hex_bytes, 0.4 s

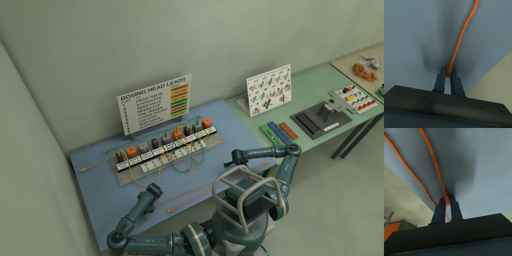R 417 1432 862, 38 91 18, -43 0 90, 13. L -187 1432 561, -37 91 -18, 45 0 -89, 13. Base. Camera 1451, 5 77 63, 100 -7 0

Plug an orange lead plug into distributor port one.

7DE82B58E800800800E807DC7FE59A800800800E77800800800
